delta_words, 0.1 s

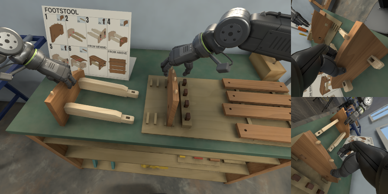R 102 331 364, 2 97 26, -100 0 10, 47, tips 12 9 104, 20 69 105, 5 69 106, -8 34 55, -18 32 50. L -293 391 366, -11 96 27, -98 -15 12, 14, tips 12 -23 105, 19 -50 106, 5 -50 105, -9 -36 47, -18 -36 42. Base. Head -4 51. Camera 1272, 0 79 62, 100 0 0

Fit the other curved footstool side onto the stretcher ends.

R left 1 down 32 tipaway 0 close 8t500505500i500495500m500495500r500500500l500500500 L right 3 up 19 near 1 tipaway 0 open 2t500500500i499498500m500498500r500501500l500500500 B500500500
